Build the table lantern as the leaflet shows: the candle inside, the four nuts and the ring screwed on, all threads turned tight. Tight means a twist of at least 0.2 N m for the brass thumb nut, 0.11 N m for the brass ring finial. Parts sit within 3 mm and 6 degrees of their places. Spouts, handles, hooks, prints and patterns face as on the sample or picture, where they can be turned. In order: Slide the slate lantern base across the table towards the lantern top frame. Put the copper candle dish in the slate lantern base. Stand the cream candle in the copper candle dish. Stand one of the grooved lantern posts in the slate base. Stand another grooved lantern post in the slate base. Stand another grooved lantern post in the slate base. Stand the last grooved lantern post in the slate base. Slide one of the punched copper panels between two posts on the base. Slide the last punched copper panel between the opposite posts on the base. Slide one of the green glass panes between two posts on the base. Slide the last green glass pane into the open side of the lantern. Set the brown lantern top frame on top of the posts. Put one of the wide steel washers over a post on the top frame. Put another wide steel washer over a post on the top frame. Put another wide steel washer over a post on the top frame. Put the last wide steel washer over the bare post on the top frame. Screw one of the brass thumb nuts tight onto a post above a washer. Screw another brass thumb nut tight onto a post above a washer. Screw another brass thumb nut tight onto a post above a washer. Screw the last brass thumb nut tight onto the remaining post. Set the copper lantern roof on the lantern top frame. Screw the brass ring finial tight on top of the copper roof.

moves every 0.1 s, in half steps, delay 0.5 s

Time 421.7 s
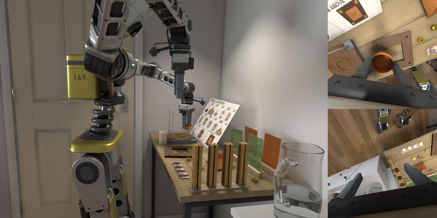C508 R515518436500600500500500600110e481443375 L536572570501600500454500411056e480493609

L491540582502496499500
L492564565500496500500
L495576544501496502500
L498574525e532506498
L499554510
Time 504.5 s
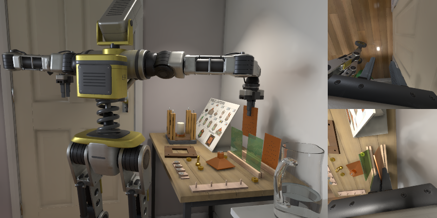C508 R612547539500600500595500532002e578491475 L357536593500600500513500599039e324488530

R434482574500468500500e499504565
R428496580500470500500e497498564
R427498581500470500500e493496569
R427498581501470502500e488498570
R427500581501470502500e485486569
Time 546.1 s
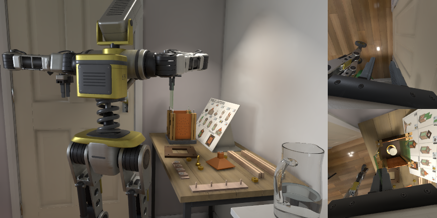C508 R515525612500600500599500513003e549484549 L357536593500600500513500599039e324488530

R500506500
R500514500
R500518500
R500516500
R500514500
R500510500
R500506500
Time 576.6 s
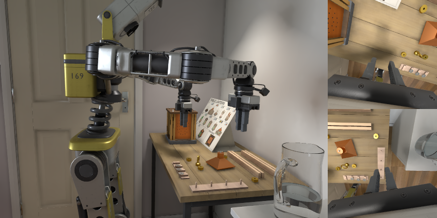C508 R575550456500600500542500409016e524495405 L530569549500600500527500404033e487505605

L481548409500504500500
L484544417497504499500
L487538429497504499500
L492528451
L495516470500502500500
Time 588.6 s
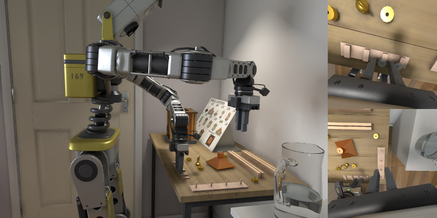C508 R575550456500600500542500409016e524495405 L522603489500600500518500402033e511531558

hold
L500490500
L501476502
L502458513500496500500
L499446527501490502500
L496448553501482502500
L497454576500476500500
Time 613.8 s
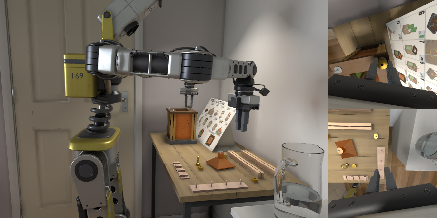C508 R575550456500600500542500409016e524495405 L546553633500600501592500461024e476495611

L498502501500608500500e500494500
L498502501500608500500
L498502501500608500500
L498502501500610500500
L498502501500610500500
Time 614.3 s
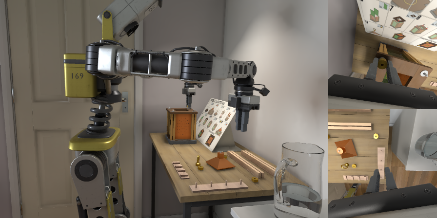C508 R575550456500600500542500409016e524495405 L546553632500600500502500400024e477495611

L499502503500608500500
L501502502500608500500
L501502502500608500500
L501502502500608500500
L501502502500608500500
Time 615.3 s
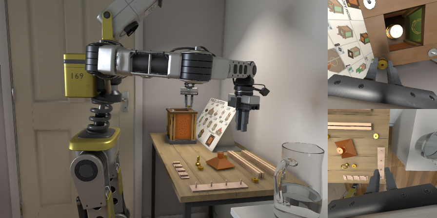C508 R575550456500600500542500409016e524495405 L546553632500600500407500538024e477495611

L501502502500500500510
L501502502500500500508
hold
hold
L501500497500474500500
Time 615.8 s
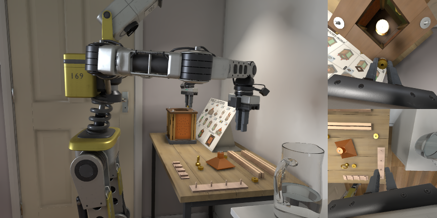C508 R575550456500600500542500409016e524495405 L546553632500600500436500577024e477495611

L502500499500430500500e500492500
L500500500500400500500
L500498500500392500500
L500500500500392500500
L500500500500392500500
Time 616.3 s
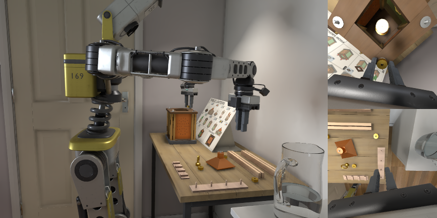C508 R575550456500600500542500409016e524495405 L546553633500600500434500575032e477495611

L500500500500390500500
L500500500500390500500
L500500500500392500500
L500500500500392500500
L500500500501390502500
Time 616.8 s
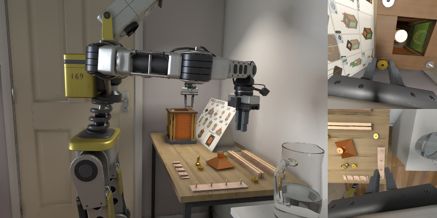C508 R575550456500600500542500409016e524495405 L546553632500600500402500480032e477495611

L500500500501390502500
L500500500500392500500
L500500500500392500500
L500500500500390500500e497494499
L500500500500390500500
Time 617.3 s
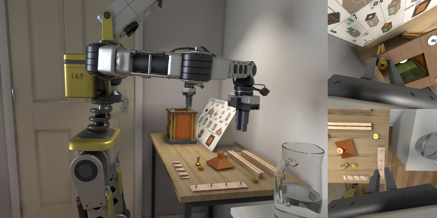C508 R575550456500600500542500409016e524495405 L546553633500600500468500405032e477495611

L500500500500392500500
L500500500500392500500
L500500500500390500500
L500500500501390502500
L500500500501390502500
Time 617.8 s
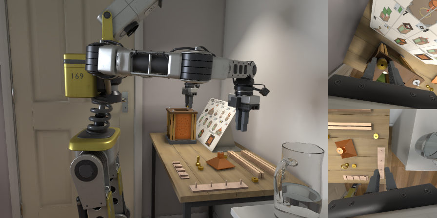C508 R575550456500600500542500409016e524495405 L546553633500600500558500418032e477495611

L500500500500392500500
L500500500500392500500
L500500500500390500500
L499500498500390500500e498494501
L500500500500392500500
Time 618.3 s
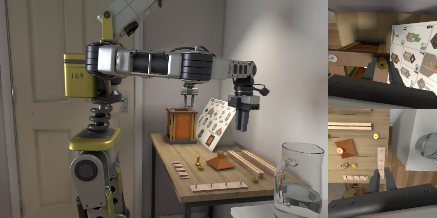C508 R575550456500600500542500409016e524495405 L546553633500600500598500520032e477495611

L500500500500416500500
L500500500500460500500
L500500500
hold
hold
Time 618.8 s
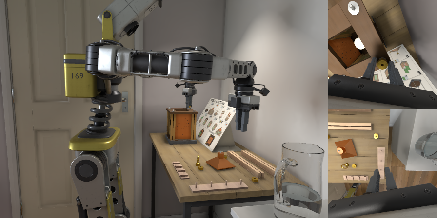C508 R575550456500600500542500409016e524495405 L546553632500600500542500591032e477495611

L500500500500500500481
hold
hold
hold
L500500500500524500500
L500500500500570500500
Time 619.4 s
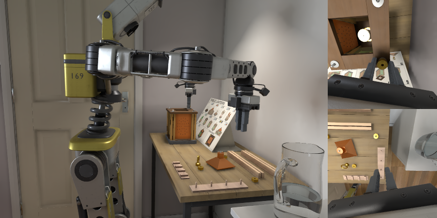C508 R575550456500600500542500409016e524495405 L546553632500600500516500599031e477495611

L500500500500600500500
L500500500500608500500
L500500500500608500500
L500500500500608500500
L500500500500610500500
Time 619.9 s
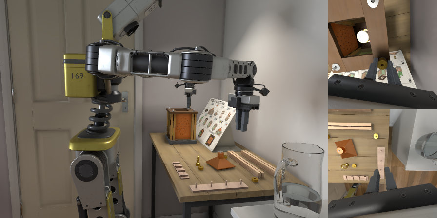C508 R575550456500600500542500409016e524495405 L546554632500600500539500592024e477495611

L500500500500610500500
L500500500500608500500
L500500500500608500500
L500500500500610500500e500492500
L500500500500610500500
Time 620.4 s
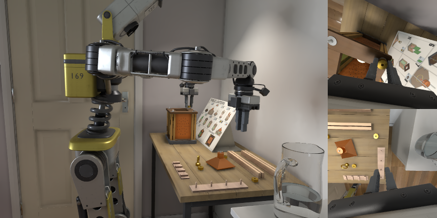C508 R575550456500600500542500409016e524495405 L546554632500600500597500523024e477495611

L500500500500608500500
L500500500500608500500
L500500500500610500500
L500500500500610500500
L500500500500608500500
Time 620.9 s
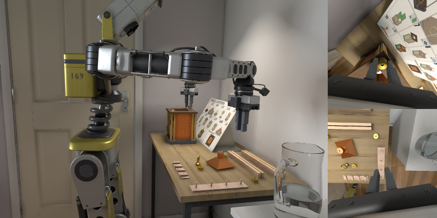C508 R575550456500600500542500409016e524495405 L546554632500600500561500421024e477495611

L500500500500608500500
L500500500500610500500
L500500500500610500500
L500500500500608500500
L500500500500608500500
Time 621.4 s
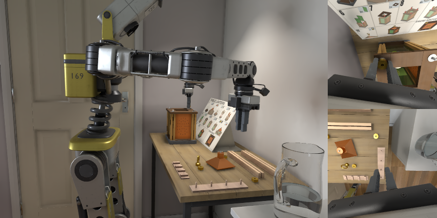C508 R575550456500600500542500409016e524495405 L546554632500600500472500404024e477495611

L500500500500610500500
L500500500500610500500
L500500500500608500500e502492499
L500500500500608500500
L500500500500584500500
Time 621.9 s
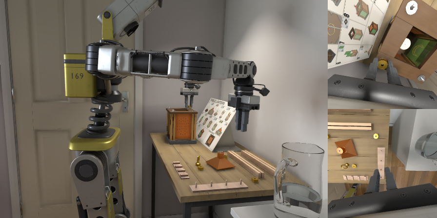C508 R575550456500600500542500409016e524495405 L546554632500600500403500475024e477495611

L500500500500540500500
L500500500500510500500
hold
hold
L500500500500500500510
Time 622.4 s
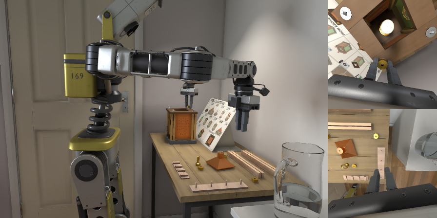C508 R575550456500600500542500409016e524495405 L546554632500600500428500569024e477494611

L500500500500500500508
hold
hold
L500500500500476500500
L500500500500430500500
L500500500500400500500
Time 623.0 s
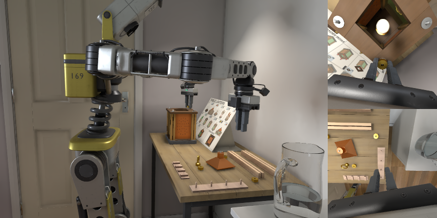C508 R575550456500600500542500409016e524495405 L546554632500600500435500576033e477495611

L500500500500392500500
L500500500500392500500
L500500500500392500500
L500500500500390500500
L500500500500390500500
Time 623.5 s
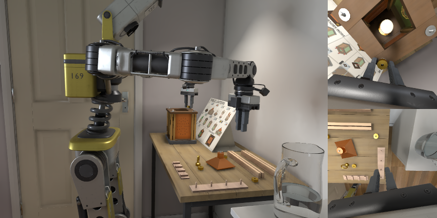C508 R575550456500600500542500409016e524495405 L546554632500600500413500549032e477495611

L500500500500392500500
L500500500500392500500
L500500500500390500500e500494500
L500500500500390500500
L500500500500392500500
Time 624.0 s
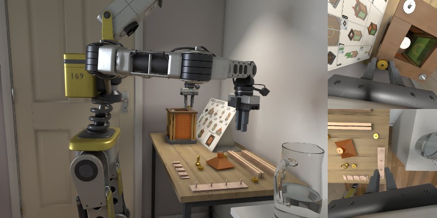C508 R575550456500600500542500409016e524495405 L546554632500600500414500450032e477495611

L500500500500392500500
L500500500500390500500
L500500500500390500500
L500500500500392500500
L500500500500392500500
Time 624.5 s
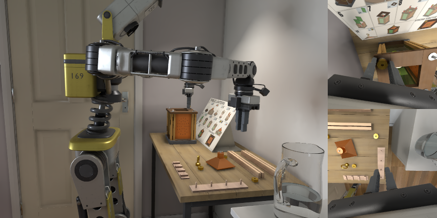C508 R575550456500600500542500409016e524495405 L546554632500600500490500401032e477495611

L500500500501390502500
L500500500501390502500
L500500500500392500500
L500500500500392500500e500496500
L500500500500390500500
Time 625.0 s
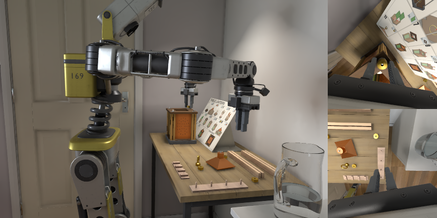C508 R575550456500600500542500409016e524495405 L546554632500600500586500449032e477495611

L500500500500390500500
L500500500500392500500
L500500500500392500500
L500500500500416500500
L500500500500460500500
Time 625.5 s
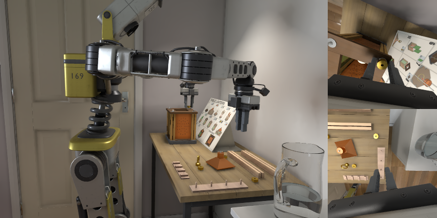C508 R575550456500600500542500409016e524495405 L546554633500600500592500540032e477495611

L500500500500490500500
hold
hold
L500500500500500500481
hold
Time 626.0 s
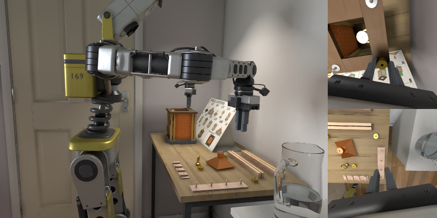C508 R575550456500600500542500409016e524495405 L546554633500600500519500598032e477496611

hold
L500500500
L500500500500526500500
L500500500500570500500
L500500500500598500500
